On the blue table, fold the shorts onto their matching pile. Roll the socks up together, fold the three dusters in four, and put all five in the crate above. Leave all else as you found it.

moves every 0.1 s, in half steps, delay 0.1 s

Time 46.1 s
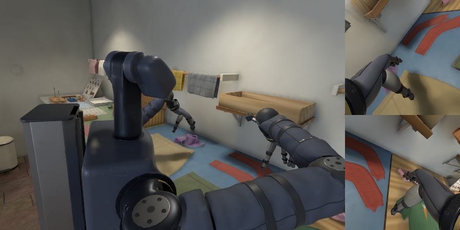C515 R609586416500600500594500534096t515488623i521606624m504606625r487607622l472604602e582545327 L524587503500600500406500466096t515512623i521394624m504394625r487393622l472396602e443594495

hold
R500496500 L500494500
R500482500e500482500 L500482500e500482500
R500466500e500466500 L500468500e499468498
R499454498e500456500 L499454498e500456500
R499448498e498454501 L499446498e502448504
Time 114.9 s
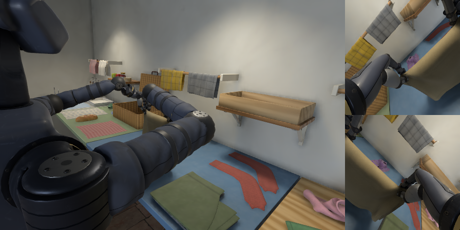C515 R509562469525594522554468578002t517536624i521554627m504553627r487547622l472549609e526536369 L473562510524594522417532454001t518465625i521449626m508450627r488453622l473451610e371548461

R547452463508500492500 L547452463507500491500
R553460460508500492500e542478454 L551460461508500492500
R557468459504500494500e541484453 L555468460505500496500
R558476456501500497500e540494451 L558476456503500497500
R561482455502500499500e539500449 L559482456
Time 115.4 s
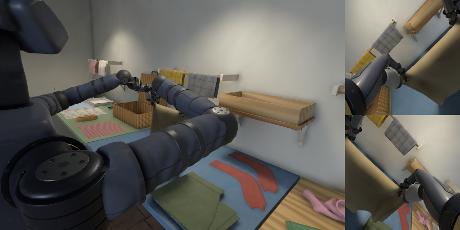C515 R523550459531591527552460575002t517536624i521554627m504553627r487547622l472549609e537532357 L487551499530592527419539456001t518465625i521448626m508450627r488453622l473451610e381545463

R561486455e538502445 L561488455501500497500
R561492455501500497500e535504444 L561492455
R561494453e532504443 L559494456502500499500
R561498453501500497500e530504442 L559496454504500498500
R561500453 L561500453503500497500
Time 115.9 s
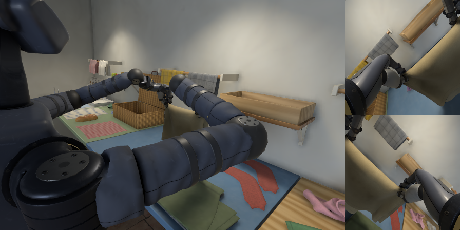C515 R540548447532590529551458575002t517536624i521554627m504553627r487547622l472549609e547533341 L504548487531591529420541456001t518465625i521448626m508450627r488453622l473451610e396544462

R561500453502500499500 L559502454
R561502453502500499500 L559504454501500497500
R558502452501500497500 L557502454
R554502453 L553504456502500499500
R549502458502500499500e512504447 L549502458e548494486
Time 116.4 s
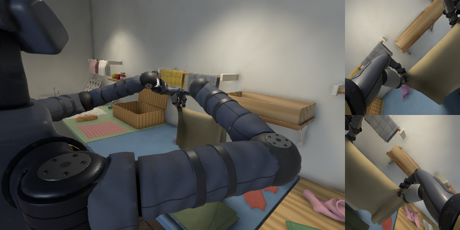C515 R557549434534589530551456574002t517536624i521554627m504553627r487547622l472549609e553537325 L521549475533590529421543457001t518465625i521448626m508450627r488453622l473451610e412544459

R547502461e510502450 L546502459502500499500e544490486
R543500463e506504458 L541500463501500497500
R537500465e506506456 L538500467
R534500468501500497500e503502462 L533500469502500499500
R531500472 L530500472
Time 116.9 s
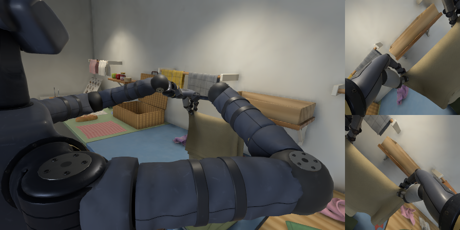C515 R569549424534589531550455574002t517536624i521554627m504553627r487547622l472549609e555538313 L533550465533589530421544457001t518465625i521448626m508450627r488453622l473451610e423543455

R527500476 L527500476
R524500479 L522500480
R519500483 L516502482
R515498485 L514500486501500497500
R510498487 L511500489
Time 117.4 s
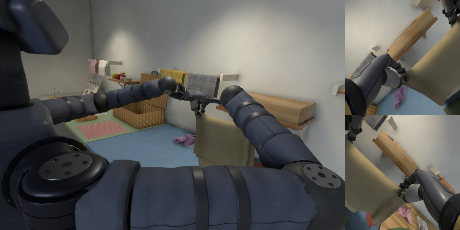C515 R576550419535589531550455574002t517536624i521554627m504553627r487547622l472549609e555539307 L540550459533589531421544457001t518465625i521448626m508450627r488453622l473451610e429543451

R507498491 L508500492
R505498496
hold
hold
hold
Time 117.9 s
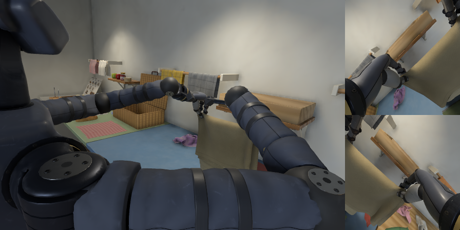C515 R578550417534589531550455574002t517536624i521554627m504553627r487547622l472549609e555539306 L542551457534589531422545457001t518465625i521448626m508450627r488453622l473451610e430543451

hold
hold
hold
hold
hold
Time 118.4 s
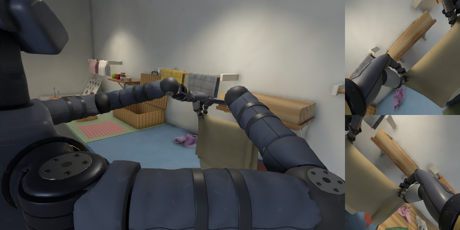C515 R578550417535589531550455574002t517536624i521554627m504553627r487547622l472549609e555539306 L541551457534589531422545457001t518465625i521448626m508450627r488453622l473451610e430543451

hold
hold
hold
hold
hold
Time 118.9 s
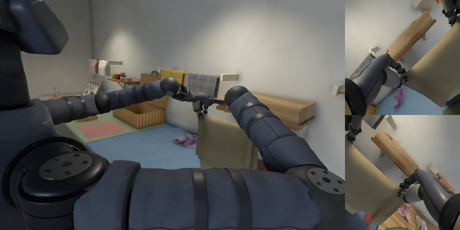C515 R578550417535589531550455574002t517536624i521554627m504553627r487547622l472549609e555539306 L541551457534589531422545457001t518465625i521448626m508450627r488453622l473451610e430543451

hold
hold
hold
hold
hold
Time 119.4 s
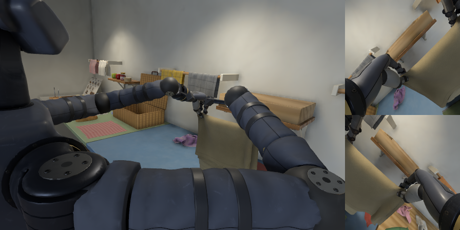C515 R578550417535589531550455574002t517536624i521554627m504553627r487547622l472549609e555539306 L541551457534589531422545457001t518465625i521448626m508450627r488453622l473451610e430543451

hold
hold
hold
hold
hold
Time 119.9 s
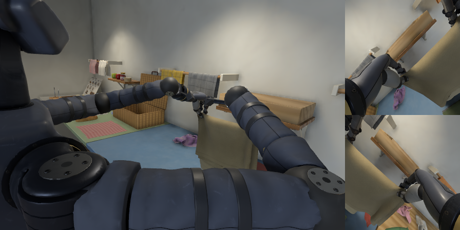C515 R578550417535589531550455574002t517536624i521554627m504553627r487547622l472549609e555539306 L541551457534589531422545457001t518465625i521448626m508450627r488453622l473451610e430543451

hold
hold
hold
hold
hold
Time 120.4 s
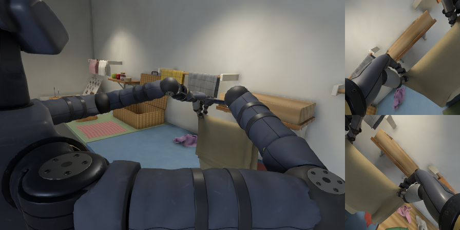C515 R578550417535589531550455574002t517536624i521554627m504553627r487547622l472549609e555539306 L541551457534589531422545457001t518465625i521448626m508450627r488453622l473451610e430543451

hold
hold
hold
hold
hold
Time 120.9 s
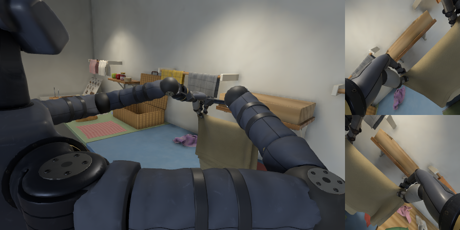C515 R578550417535589531550455574002t517536624i521554627m504553627r487547622l472549609e555539306 L541551457534589531422545457001t518465625i521448626m508450627r488453622l473451610e430543451

hold
hold
hold
hold
hold
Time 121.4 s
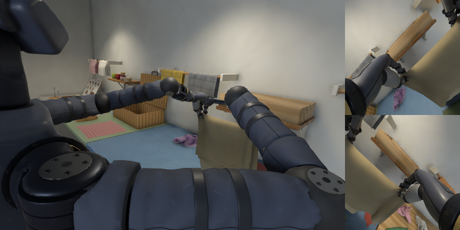C515 R578550417535589531550455574002t517536624i521554627m504553627r487547622l472549609e555539306 L541551457534589531422545457001t518465625i521448626m508450627r488453622l473451610e430543451

hold
hold
hold
hold
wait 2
R506502504 L504500505
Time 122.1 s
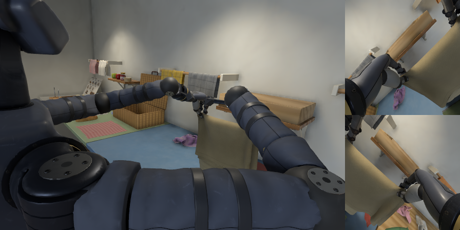C515 R578550417535589531550455574002t517536624i521554627m504553627r487547622l472549609e555539306 L541551457534589531422545457001t518465625i521448626m508450627r488453622l473451610e430543451

R513506510 L511504511
R519510514 L520510516
R523512519 L525514522
R528518525 L528518525
R531524528 L529524529
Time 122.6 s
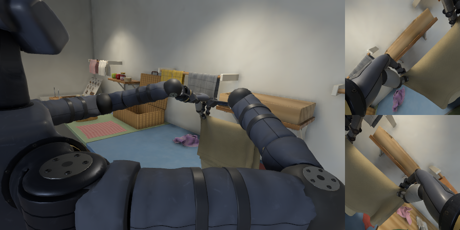C515 R583552421534589531550455574002t517536624i521554627m504553627r487547622l472549609e555540310 L546553461534589531421545457001t518465625i521448626m508450627r488453622l473451610e434544448

R531530526 L529530529
R527538523 L528536525e518508486
R520546517 L519544518e510512492
R512548508 L508550510
R496548495 L495550498
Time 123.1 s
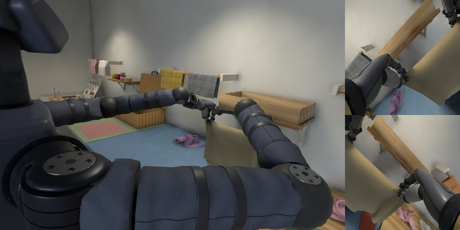C515 R590563428534589531550455574002t517536624i521554627m504553627r487547622l472549609e555545315 L553564468534589531421545457001t518465625i521448626m508450627r488453622l473451610e438548445

R483546485 L481546486
R473542477e501514471 L471540477
R468536470 L468538475
R467532468 L466534471
R467530468 L465530469
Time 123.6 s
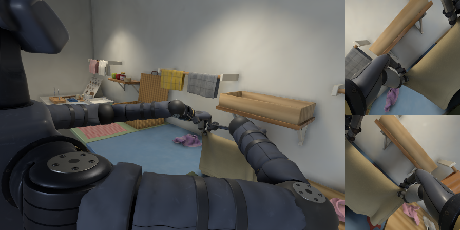C515 R584575423535588531550455574002t517536624i521554627m504553627r487547622l472549609e555550308 L548576463534589531422545458001t518465625i521448626m508450627r488453622l473451610e431557449

R465526467 L463526468
R461522464 L460522467e471514514
R460520462502500499500 L459520465
R460518462 L459518465502500499500
R461520464501500497500 L460520467
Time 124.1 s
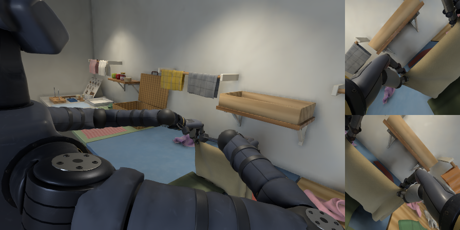C515 R574582413535588532550454573002t517536624i521554627m504553627r487547622l472549609e554553298 L537582453535588531422546458001t518465625i521448626m508450627r488453622l473451610e423562452

R462522466 L462522466502500499500
R462524466502500499500e494506470 L463526468501500497500
R464528465502500499500e494502470 L463528468501500497500
R465530467501500497500 L463530468502500499500
R465532469501500497500 L463532470504500498500
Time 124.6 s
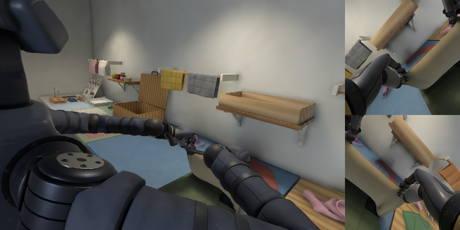C515 R564589404537587533549451572002t517536624i521554627m504553627r487547622l472549609e552555290 L527589444537587533423548458001t518465625i521448626m508450627r488453622l473451610e416569453

R466534471501500497500 L466532471
R468534470503500497500 L466534471501500497500e480524498
R467534468 L466536471501500497500e480520498
R467536468501500497500 L466534471504500498500
R468536470501500497500 L466534471504500498500
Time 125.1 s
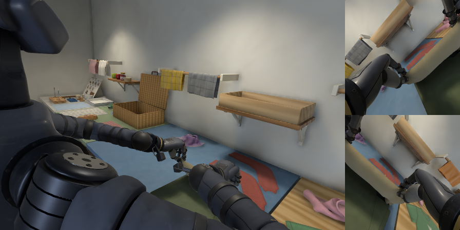C515 R555598396539585535548449571002t517536624i521554627m504553627r487547622l472549609e550559284 L518599436539585535424551460001t518465625i521448626m508450627r488453622l473451610e411576452

R468534470501500497500 L466536471
R468534470503500497500 L466536471501500497500
R468534470 L464534472503500497500e480524493
R465534469502500499500 L464532472e482522493
R465534469501500497500 L466532471504500498500e483524490
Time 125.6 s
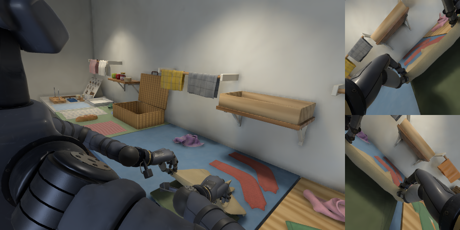C515 R546608388541583537546446570002t517537624i521554627m504553627r487547622l472549609e548564280 L509608428541583537425554461001t518465625i521448626m508450627r488453622l473451610e405584449

R467532468503500497500 L465532469503500497500e482524488
R468530470503500497500 L466530471
R471526471 L469526474502500499500
R474522474501500497500 L473522477504500498500
R478520479 L476518480503500497500
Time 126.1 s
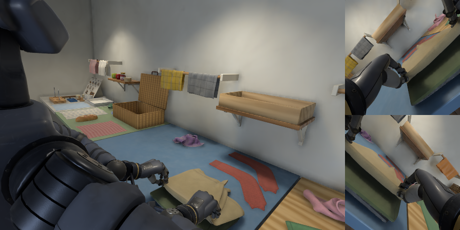C515 R537616380543581539545443569002t517537624i521554627m504553627r487547622l472549609e545568277 L500616420543582539427556462001t518465625i521448626m509450627r488453622l473451610e400590446

R482516484501500497500 L480514483
R486510486e498504501 L484510487
R489508489500500500500e501500502 L488510492502500499500
R496504495
R499502498500500500500 L497502499
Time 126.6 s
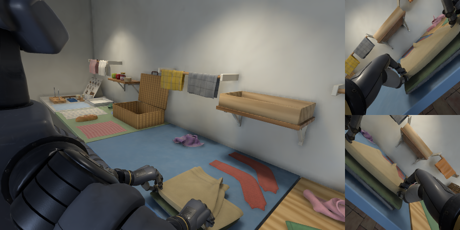C515 R533619376544580540544442568002t517537624i521554627m504553627r487547622l472549609e544569276 L496619416545580540428559463001t518465625i521448626m509450627r488453622l473451610e398593444

R499502498
hold
hold
R497502499496500502500 L496500500497500503500
R495502498495500504500 L493502499496500506500
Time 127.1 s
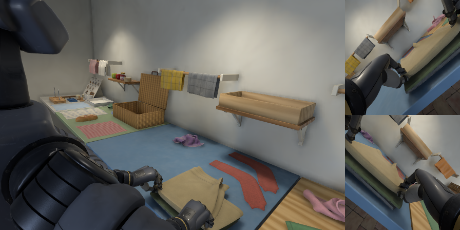C515 R533619376544580540544442568002t517537624i521554627m504553627r487547622l472549609e544569276 L496619416544581540427558463001t518465625i521448626m509450627r488453622l473451610e398593444

R493500494496500506500 L492502497496500506500e502492506
R491500493494500507500 L490502496494500507500
R491502495492500508500 L490502496494500507500
R490502496492500508500 L490502496494500507500
R492502497 L490502496495500509500
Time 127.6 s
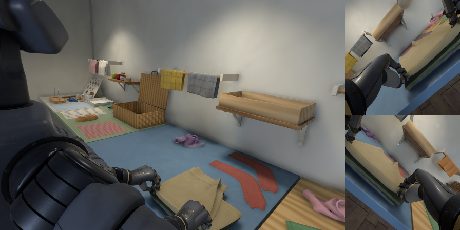C515 R530619374540585536547448571002t517536624i521554627m504553627r487547622l472549609e545568276 L494619415540584536425553460001t518465625i521448626m509450627r488453622l473451610e398592445

R495500498495500504500
R497500497 L496502500497500503500
hold
hold
hold
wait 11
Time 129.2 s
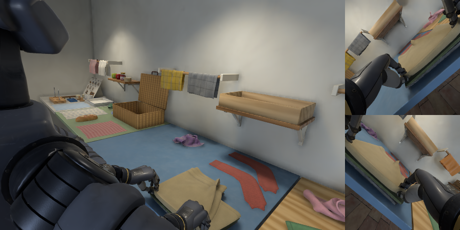C515 R529619374538586534548450572002t517536624i521554627m504553627r487547622l472549609e545568276 L492620414538586534424550459001t518465625i521448626m509450627r488453622l473451610e397592445

L498504501
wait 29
L500500500500500500500
hold
hold
hold
hold
L500500500500500500500
hold
hold
hold
Rt502533485i498477490m500488494r500502500l500502500 L498502501499500503500t501467485i498520491m496511493r500498500l499499500
R500500500498500501500t500516493i500493497m500501497r500508500l497509502 L498504501498500505500t499484493i500505497m496500497r499488502l497491501
R500500500497500503500t499491500i500515501m500515499r499525501l498525502 L501504502498500505500t498508499i500482501m498481499r499478502l498478501
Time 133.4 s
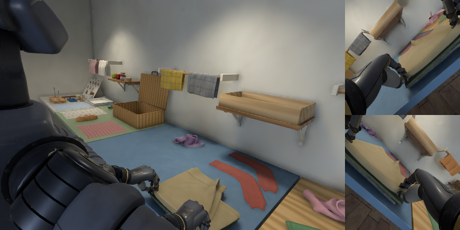C515 R529619374538586534548450572002t517536625i521554627m503553627r488547622l472550609e545568276 L492619414538586534424550459001t517464625i521448626m504450627r488452621l472450610e398592445

R503498501497500503500t498477500i500525500m501524499r500527501l500527500 L501500502498500505500t497522500i500473500m500474500r499468501l500471500
R503498501495500504500t498474500i499522498m501522499r500525500 L501498502496500506500t497526501i499477499m501477500r501478499
R500496500494500507500t499482500i499516498m500514499r501513499 L502496499493500505500t499519500i499485498m500486499r501489498
R498496501494500507500t500494499i500505498l501506499 L502496499493500505500t500506500i500496499r501497498l501495499
R501496502494500507500t501500500 L500496500492500508500t501500500
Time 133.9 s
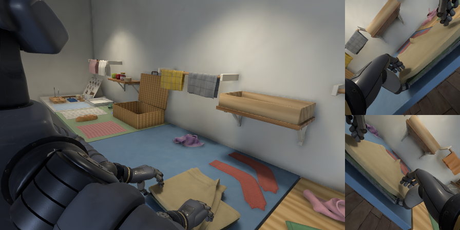C515 R529619374534589530551456574051t515513624i521580626m504579625r487579622l472578610e545566276 L492619414534589531422544457051t515487624i521421625m504422625r487421622l472420610e398591446

R501496502492500508500t500501500i500499500 L501496502493500509500m500499500r500499500
R503498501491500510500 L503496501491500510500
R503498501491500510500t500501500 L503498501491500510500t500499500
R501496502489500511500 L501498502489500511500
R498494501488500514500 L500494500488500514500
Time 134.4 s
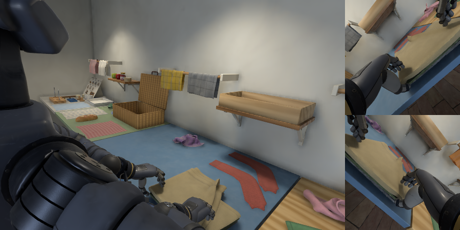C515 R529619374526594523554466577051t515514624i521579625m504580625r488580622l472581609e547564277 L492619414525594523418534454051t515486624i521420626m504421625r487420622l472418609e400589447

R498492501488500514500 L500492500488500514500e513482510
R503488501488500514500 L500488500488500514500
R503484501488500514500 L501484502486500514500
R503476501486500514500 L503476503486500514500
R504470505486500514500 L506470504488500514500
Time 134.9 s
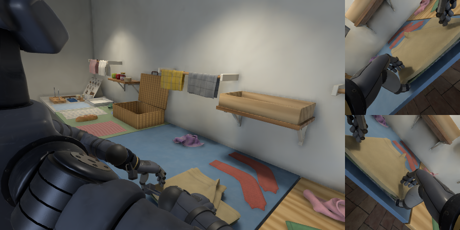C515 R529616374513598512558483580050t515514624i521579625m504580625r488580622l472581609e548559278 L492616414512599512415517451050t515486624i521420626m504421625r487420622l472418609e404584449

R508460508488500514500 L508460508488500514500
R510456509489500511500 L511456511488500512500
R510458509491500510500 L511458511491500510500
R508464510492500508500 L509464507494500507500
R508474508495500504500 L507474506496500506500
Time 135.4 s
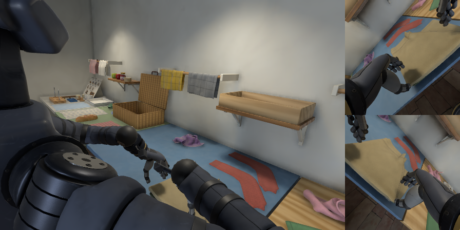C515 R531605376502600502559497581050t515514624i521579625m504580625r488580622l472581609e550555281 L494605416501600502413502450050t515486624i521421626m504421625r487420622l472418609e410578451

R504484505497500503500 L504482505497500503500
R501492502
R500496500 L500498500
hold
hold
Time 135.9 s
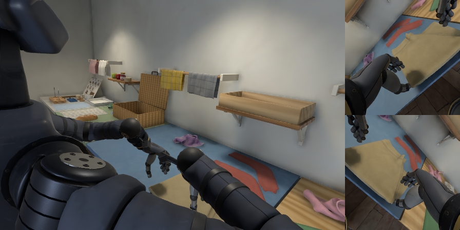C515 R532602376500600500559500581050t515514624i521579625m504580625r488580622l472581609e551554282 L495602417499600500413499450050t515486624i521421626m504421625r487420622l472418609e411577451

hold
B506500495
L500500500 B516500485
B528499475
B538499465
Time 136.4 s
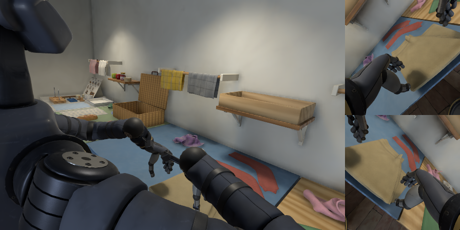C515 R537601376501600500562500578050t515514624i521579625m504580625r488580622l472581609e553554281 L502602418500600500411500454050t515486624i521421626m504421625r487420622l472418609e421577456

R505504502 L507504501 B547498458
B554498451
L502500499 B559497447
R502502499 B563497443
R504502498 B565496442
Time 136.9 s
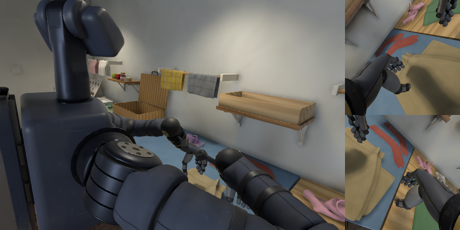C515 R566602374500600500576500565050t515514624i521579625m504580625r488580622l472581609e563554278 L540602421500600500404500471050t515486624i521421626m504421625r487420622l472418609e467577474

B564496442
B561497446
B557497451
R497498499500500500500 B550498455
R497498499 B541498463
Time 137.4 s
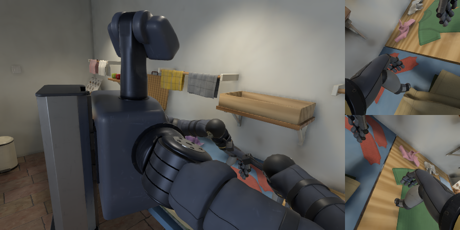C515 R596602365500600500588500548050t515514624i521579625m504580625r488580622l472581609e572554271 L580602417499600500400499491050t515486624i521420626m504421625r487420622l472418609e519577484

L497498499500500500500 B531499473
B521499482
R494496502 L494496500 B510499492
hold
L494498502
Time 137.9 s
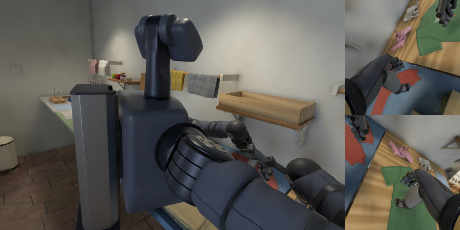C515 R605602362500600500590501543050t515514624i521579625m504580625r488580622l472581609e576554270 L592602415499600500400499497050t515486624i521421626m504421625r487420622l472418609e535577485

hold
hold
hold
hold
hold
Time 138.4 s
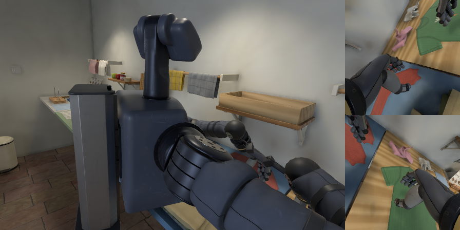C515 R604602362500600500590500543050t515514624i521579625m504580625r488580622l472581609e576554270 L591602415499600500400499497050t515486624i521421626m504421625r487420622l472418609e534577485

R500500511500496500500t500502500i500497500m500498500r500497500l500497500 L500502511501496497500t500497500i500503500m500502500r500503500l500502500 B500500500
R505504522502492499500t500504500i500498500m500499500r500496500 L502504525501492497500t500495500i500505500m500505500r500505500l500505500
R508508536501488497500t501514498i500493499m500496499l500497500 L504510540500490496500i500505500r500505500
R511508547501484497500t500503500i500498500m500499500 L505512554501486491500t500499500i500501500m500500501l500504500
R512510560503480497500t501511498i500493499m500496499 L504514568502480490500t500492499i500504499m500501500
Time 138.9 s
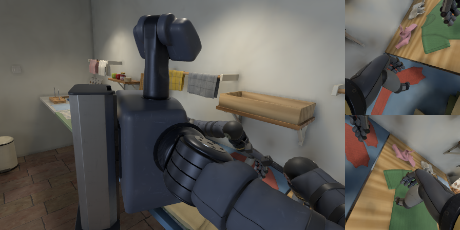C515 R606603369501600500586499551037t516523623i521574625m504577625r488576622l472578609e580556275 L592604423503600501401504489042t515482624i521425626m504425625r488425622l472423609e529578489

R514512570503476497500t499495501i500501500m500499500 L507516579504476488500t500498500i500502500m500502500r500501500
R516514574503474497500m500499501 L509518583504474488500t500495499i500504499m500503499
R516514575505474496500i500503501m500500501 L510518585504474488500t500502500i500499500e455498532
R516514575504474494500 L510518585505474487500i500499500e456496529
R516514575504474494500 L511518584505474487500e457500527
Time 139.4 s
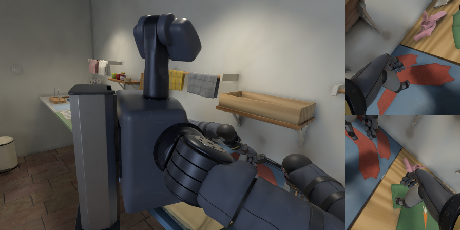C515 R610607389504600504571494570042t515519624i521575626m504576625r488576622l472578609e589562289 L595609446514599507407516466037t515479624i521427625m504427625r488426622l472424609e516578498

R519514577505476496500 L511518584504474488500
R520516578504478498500e525510559 L513518583504476488500
R520516578502480499500e524504563 L513518583503478492500
R518516579501482497500 L516518584500482496500
R520516578501482497500 L518518584499484498500
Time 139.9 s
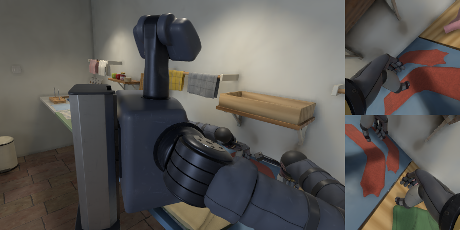C515 R616611411505600507555492583042t515518624i521575626m504576625r488576622l472578609e595565307 L599614470520597513418524448038t515479624i521427625m504427625r488426622l472424609e506578503

R520518578502482499500 L518518584500484500500
R521518580502482499500 L520518583502484499500
R521520580500482500500 L521518582502484499500e494490507
R518518575500484500500 L521514576500486500500
R517514567502486499500 L518512568500488500500
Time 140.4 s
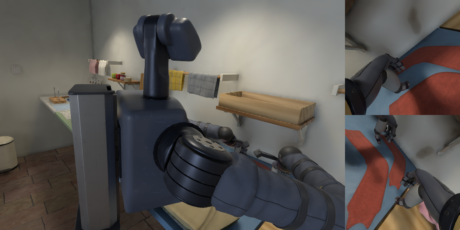C515 R621616433503600507540492591042t515518624i521575626m504576625r488576622l472578609e598566328 L604619492518597516427524436038t515479624i521427625m504427625r488426622l472424609e504576505

R513512551502490499500 L513510551500490500500
R509508533502494499500 L508506536502494499500
R504502516502496499500 L505502517502496499500
R502500504
L499500498
